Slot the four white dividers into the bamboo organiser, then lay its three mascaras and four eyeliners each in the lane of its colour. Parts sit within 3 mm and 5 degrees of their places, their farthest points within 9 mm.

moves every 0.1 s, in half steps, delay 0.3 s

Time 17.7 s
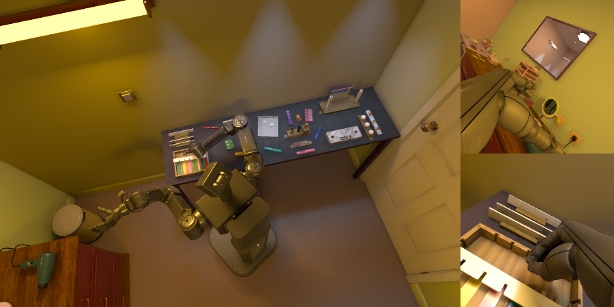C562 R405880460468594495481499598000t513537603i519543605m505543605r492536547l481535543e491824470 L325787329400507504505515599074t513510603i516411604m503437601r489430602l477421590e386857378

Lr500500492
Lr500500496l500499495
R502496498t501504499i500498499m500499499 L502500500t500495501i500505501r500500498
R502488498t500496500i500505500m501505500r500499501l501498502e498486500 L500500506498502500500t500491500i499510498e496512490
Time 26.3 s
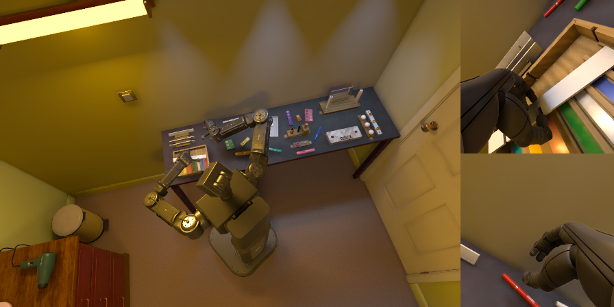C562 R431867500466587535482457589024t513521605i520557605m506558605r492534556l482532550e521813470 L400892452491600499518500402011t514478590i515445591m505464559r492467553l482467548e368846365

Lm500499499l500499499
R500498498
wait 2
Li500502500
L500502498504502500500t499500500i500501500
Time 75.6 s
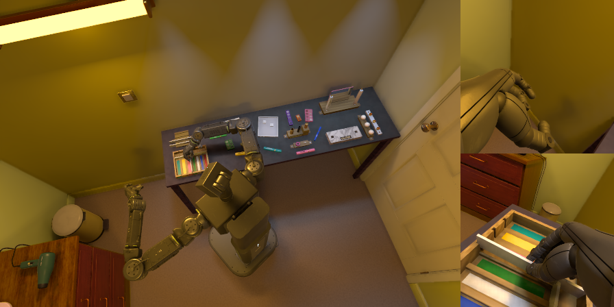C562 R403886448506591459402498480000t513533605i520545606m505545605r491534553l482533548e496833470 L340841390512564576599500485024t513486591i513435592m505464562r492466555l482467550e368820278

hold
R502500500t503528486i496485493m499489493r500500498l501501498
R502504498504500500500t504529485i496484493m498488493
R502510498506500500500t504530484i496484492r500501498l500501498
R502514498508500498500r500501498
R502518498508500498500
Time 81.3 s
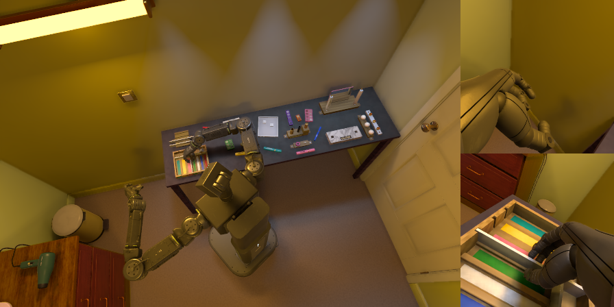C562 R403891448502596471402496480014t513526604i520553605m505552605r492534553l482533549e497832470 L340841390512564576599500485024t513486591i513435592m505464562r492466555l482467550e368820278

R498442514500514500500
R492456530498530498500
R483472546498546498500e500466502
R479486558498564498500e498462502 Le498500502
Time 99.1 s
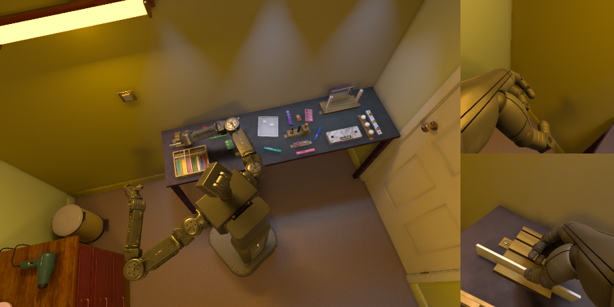C562 R387885482466594494482500598013t513526604i520552605m505552606r492534555l482533550e480825467 L340841390512564576599500485024t513486591i513435592m505464562r492466555l482467550e368821278

hold
hold
hold
Rt500503500i500497500m500496500
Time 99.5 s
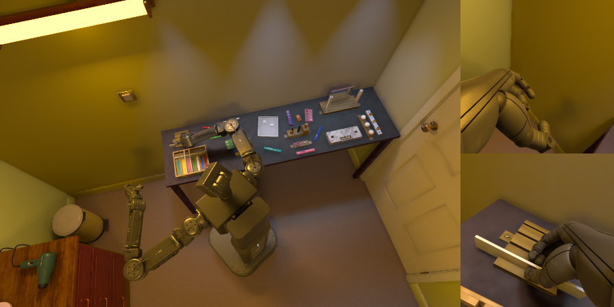C562 R387889482466594494482500598013t513526604i520552605m505552606r492534555l482533550e480828466 L340841390512564576599500485024t513486591i513435592m505464562r492466555l482467550e368821278

Rt500505500i500495500m500494500
Ri500495500
Rt500505500i500495500m500494500
Rt500505500i500494500m500494500
hold
Rt500504498i499498499m500498498
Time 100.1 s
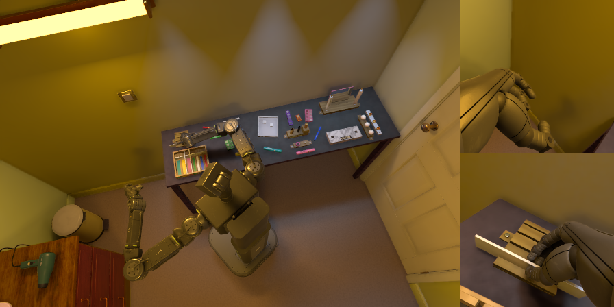C562 R387889482466594494482500598005t513530604i520548605m505547606r492534555l482533550e480828466 L340841390512564576599500485024t513486591i513435592m505464562r492466555l482467550e368821278

Rt501509496i499498498m500497497r500500498l500501498
Rt501511496i499498498m500496497l501500498
Ri499496498m499494497r500500497
Ri499495498l501501498
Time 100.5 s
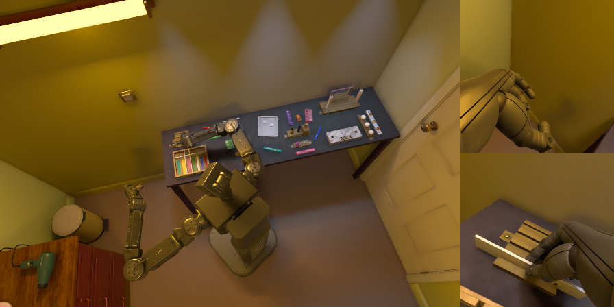C562 R387889482466594494482500598001t512531605i520544606m505544607r492534555l482533550e480828466 L340841390512564576599500485024t513486591i513435592m505464562r492466555l482467550e368821278

R502492498r500500498l501500498
R502484498
R502466500r500500498l500500498
R502450498500498500500
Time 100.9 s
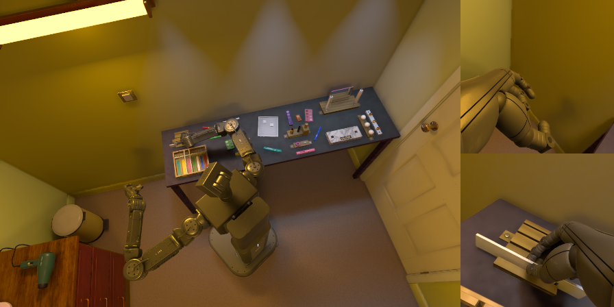C562 R387889482466594494482500598000t513533604i520545605m505545606r492534552l483533547e480828466 L340841390512564576599500485024t513486591i513435592m505464562r492466555l482467550e368821278

R502442492500492500500
R502444484500482500500r500500498l500500498
R503460468500464500500e524474510
R501476456500446500500e528480510
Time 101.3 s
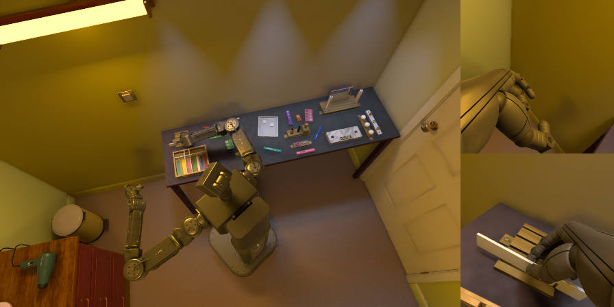C562 R387885482466594494482500598000t512532604i520545605m505545606r492534550l482533545e480826467 L340841390512564576599500485024t513486591i513435592m505464562r492466555l482467550e368821278

R501490444500430500500i499495499r500501499l500501499e532488511
R499494438500422500500e528494510
R499496436500418500500e522494506 Le496498502
R499496436500418500500e514494504
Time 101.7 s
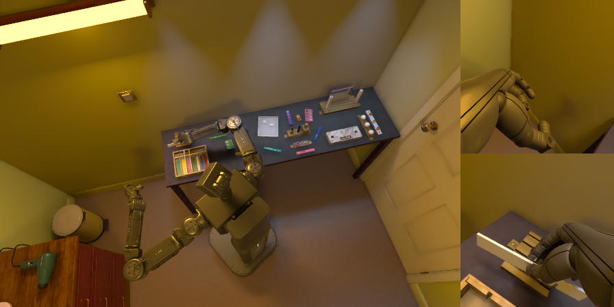C562 R387878478468594489466500594000t512532604i520545605m505545606r492534549l482533543e484822468 L340841390512564576599500485024t513486591i513435592m505464562r492466555l482467550e368821278

R499496436500416500500r499501499l500501500e506496502 Le498496502
R497498436500416502500e498502500
R497498434500416502500
R497496434500416502500
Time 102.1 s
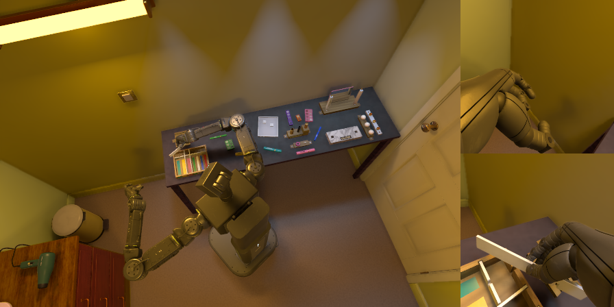C562 R387878467477594476428500570000t512532604i520545606m505544605r492535548l482534543e488820469 L340841390512564576599500485024t513486591i513435592m505464562r492466555l482467550e368820278

R497496434500418502500
R497498434500420502500
R497500440500430502500
R499504452500444502500
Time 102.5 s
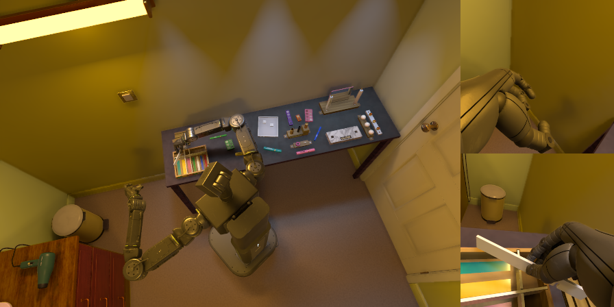C562 R387877456490595469404500530000t512532604i520545606m505544605r491536547l482535543e487821469 L340841390512564576599500485024t513486591i513435592m505464562r492466555l482467550e368820278

R501510468500464502500
R502514482500480500500
R502510492
hold
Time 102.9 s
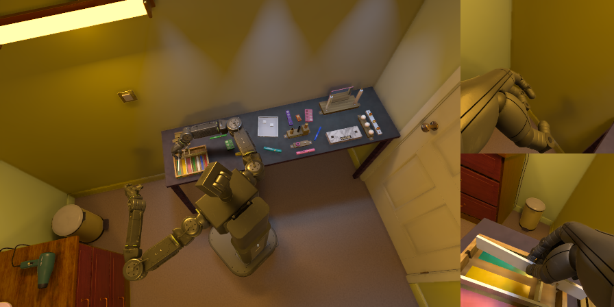C562 R386878446504595468401499487000t512532604i520545606m505544605r491536547l482535543e481829467 L340841390512564576599500485024t513486591i513435592m505464562r492466555l482467550e368820278

hold
hold
R502502500500498500500
R500504498500498498500
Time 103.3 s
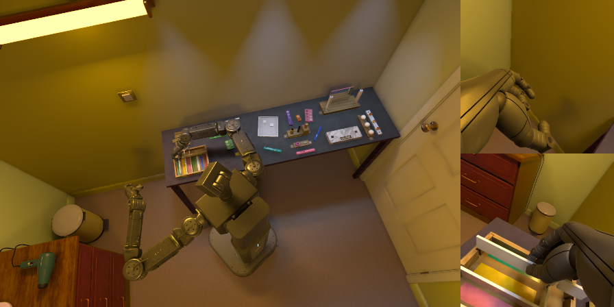C562 R386880444506595468402500481000t512532604i520545606m505544605r491536547l482535543e480830466 L340841390512564576599500485024t513486591i513435592m505464562r492466555l482467550e368820278

R498504498500496498500i499495498m500495498
R496504498502496496500
R498506498504496498500
R500506498508498500500
R502506498506502502500
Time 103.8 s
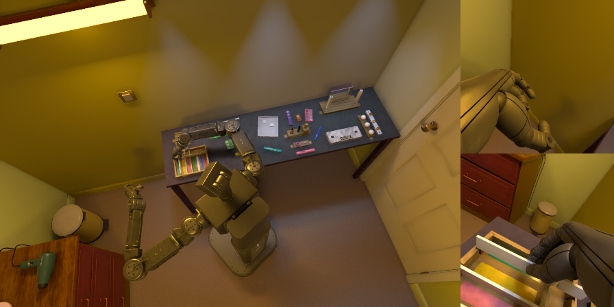C562 R386880444507595468402500480000t512532604i520545606m505544606r491536547l482535543e479830466 L340841390512564576599500485024t513486591i513435592m505464562r492466555l482467550e368820278

R504504498504508504500
R504502498502510504500
R504502500500510504500
R504502498498506508500
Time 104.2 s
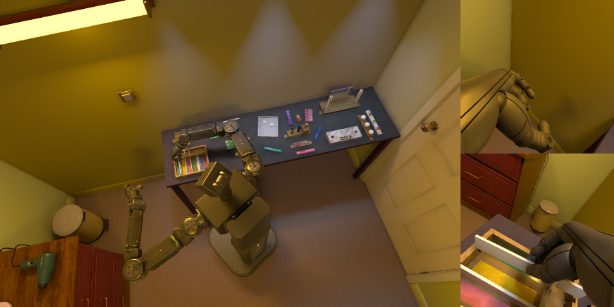C562 R385882444508595471402502478000t512532604i520545606m505545606r491536547l482535543e478830465 L340841390512564576599500485024t513486591i513435592m505464562r492466555l482467550e368820278

R506504500494500512500
R508504500490496518500
R510504500488494518500
R510504500488492520500e522532502
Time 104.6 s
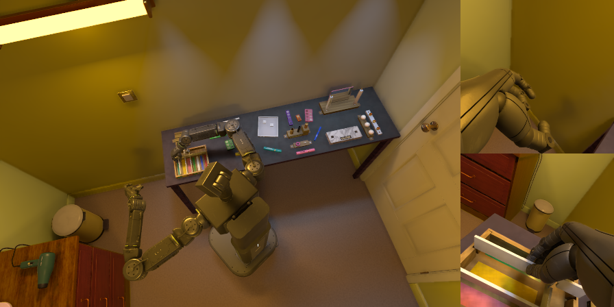C562 R385882444504596471401499484000t512532604i520545606m505545606r491536547l482535543e480830466 L340841390512564576599500485024t513486591i513435592m505464562r492466555l482467550e368820278

R508502500490494518500
R508502500492496512500
R508502498
R508502498496502500500
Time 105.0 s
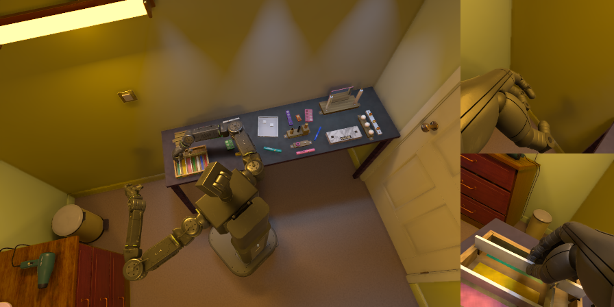C562 R386883444495593465403487481000t512532604i520545606m505544606r491536547l482535543e485836467 L340841390512564576599500485024t513486591i513435592m505464562r492466555l482467550e368820278

hold
R504500498498502492500
R498500498502500488500
R494500496502498484500
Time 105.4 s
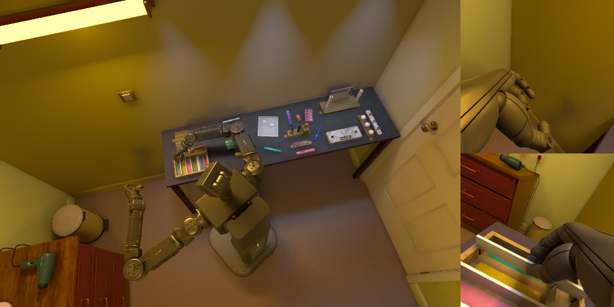C562 R387883444492592462403484481000t512532604i520545606m505544606r491536547l482535543e486837467 L340841390512564576599500485024t513486591i513435592m505464562r492466555l482467550e368820278

R492500496504498484500
R498500498502498490500
R502500502500500500500
R504500502
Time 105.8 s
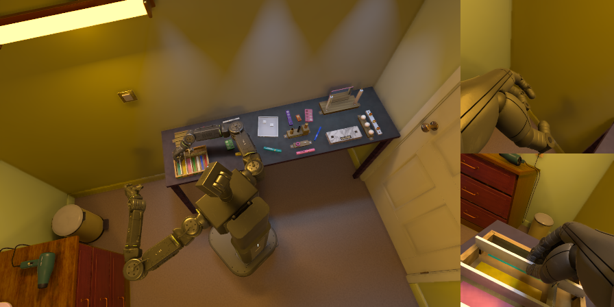C562 R387884444497592462403489481000t512532604i520544605m505544606r491536547l482535543e484836467 L340841390512564576599500485024t513486591i513435592m505464562r492466555l482467550e368820278

hold
hold
hold
R502500500502500496500t502514495i499494498m500494497
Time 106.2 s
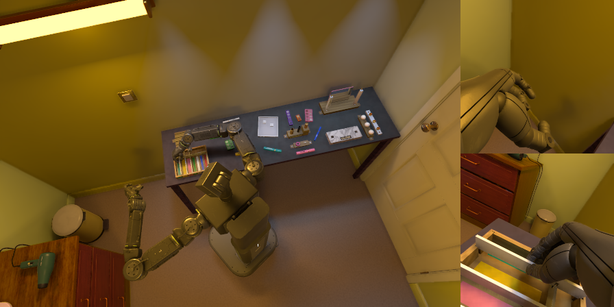C562 R386884444500593463402492480000t512532604i520545605m505544606r491536547l482535543e482836466 L340841390512564576599500485024t513486591i513435592m505464562r492466555l482467550e368820278

R502502498506500494500t503523490i497490495m499489494r500500501l500499501
R502508498506500494500t505531483i496485493m498485491
R502514498i496484492m498484490r500501500
R502518500m499484490l500501499
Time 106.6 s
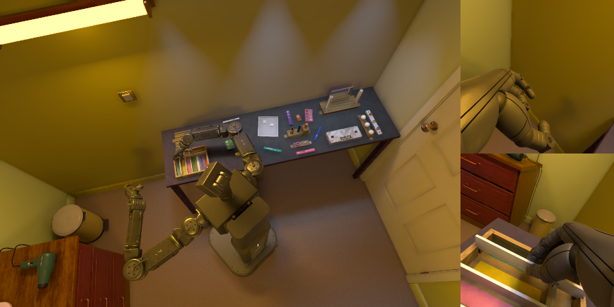C562 R386884444500593463402492480000t513532604i520545606m505544606r491536547l482535543e482836466 L340841390512564576599500485024t513486591i513435592m505464562r492466555l482467550e368820278

R504520500
R504520500t504530483r500500499
R502518500
R502514500
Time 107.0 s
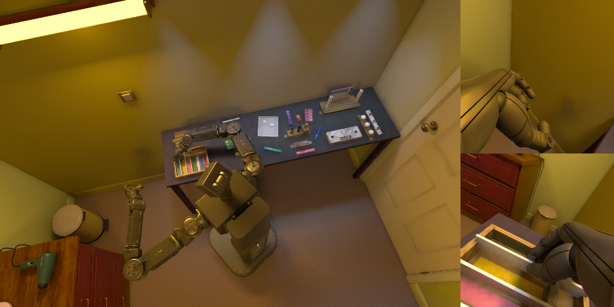C562 R386887444502594465402495480000t513534604i520544605m506544606r491537548l481535543e481835466 L340841390512564576599500485024t513486591i513435592m505464562r492466555l482467550e368820278

hold
hold
hold
R502500500
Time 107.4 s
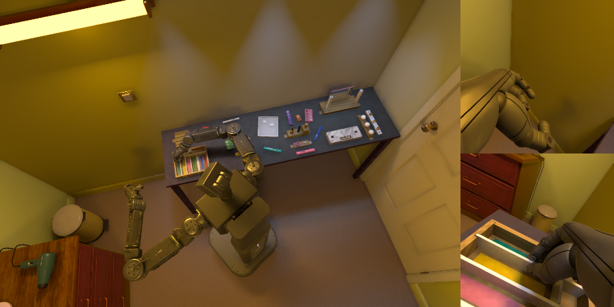C562 R386889444502594465402495480000t513534604i520544605m506544606r491536547l481535542e481837465 L340841390512564576599500485024t513486591i513435592m505464562r492466555l482467550e368820278

hold
hold
R502500500
R502498500
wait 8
Rt502518492i498491496m499491495
Rt500502500i500499500m500499500
Rt500499500i500501500m500501500
Rt500499500i500502500m500502500
Rt500499499i500502499m500502499
Rt500498500i500503500m500502500
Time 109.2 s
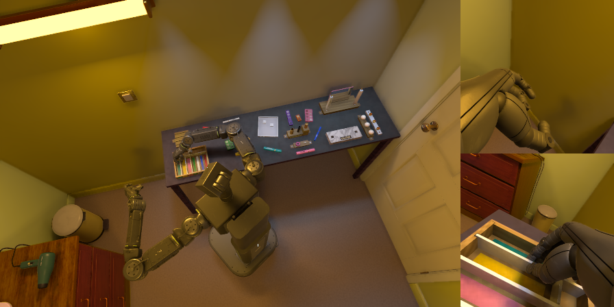C562 R386889444502594465402495480000t513532605i520545606m506545606r491536547l481535542e481837465 L340841390512564576599500485024t513486591i513435592m505464562r492466555l482467550e368820278

Rt500494500i500506500m499506500r500500501l500500501
Ri500505500r500498505l501498503
Rt500497500r500499503l501498505
Rr500498505l501498505
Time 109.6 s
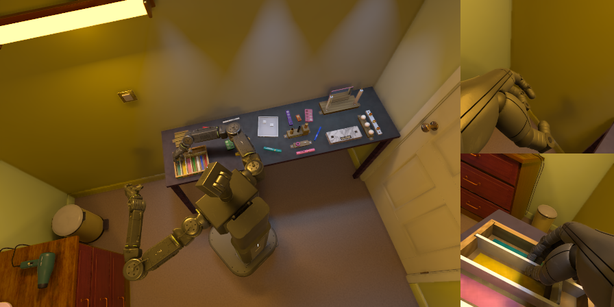C562 R386889444502594465402495480004t513531604i520547605m506547605r491536547l481535542e481837465 L340841390512564576599500485024t513486591i513435592m505464562r492466555l482467550e368820278

Rr500500503
Rl500500503
Rr500500502
R504496498
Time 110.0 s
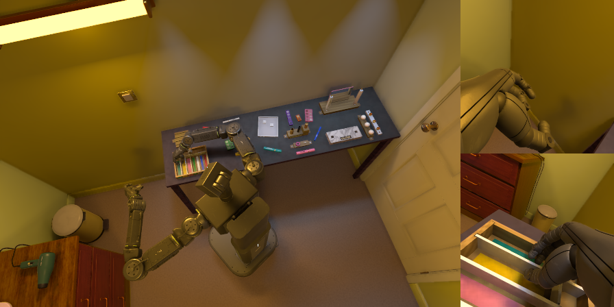C562 R386889444502594465402495480014t513526604i520552605m505552606r491535551l482533547e481837465 L340841390512564576599500485024t513486591i513435592m505464562r492466555l482467550e368820278

R504484498
R506464498r500500501
R514442502496506500500
R532426509490516498500r500499501
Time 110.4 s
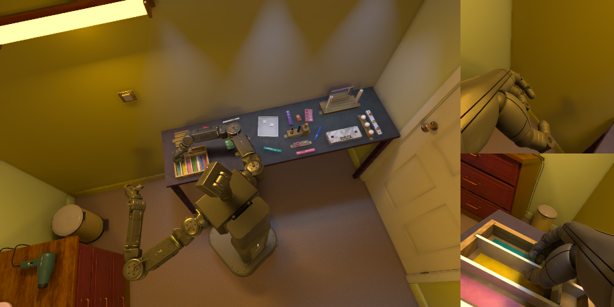C562 R386888444502594465402495480014t513526604i520552605m505552606r491534554l482533550e481837465 L340841390512564576599500485024t513486591i513435592m505464562r492466555l482467550e368820278

R554412513482530496500
R576404519474546496500e600448530
R592396523466556497500e626444526
R600392524462562501500e642442518
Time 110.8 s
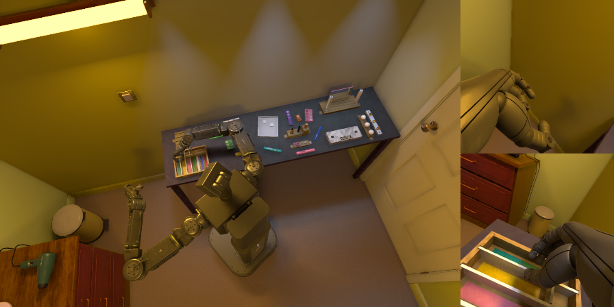C562 R389880444501593462401495485014t513526604i520552605m505552606r491534555l482533550e484833467 L340841390512564576599500485024t513486591i513435592m505464562r492466555l482467550e368820278

R604390524460564505500
R606392522460566507500
R606390522460566511500
R608392520462566513500
